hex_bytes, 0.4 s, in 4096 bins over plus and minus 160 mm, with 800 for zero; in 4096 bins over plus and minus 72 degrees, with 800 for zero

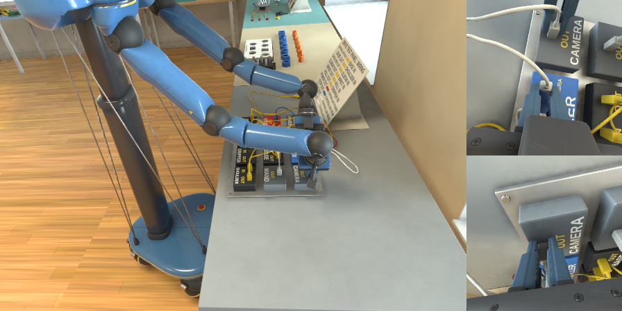R 198 747 872, 2 87 50, -100 -2 7, 15. L 207 741 991, -8 80 -60, -100 -4 8, 15. Base. Camera 807, -6 60 80, 100 9 0

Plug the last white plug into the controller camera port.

800800800800800800FFF7F782A7FA7FB80380DFFF800800800
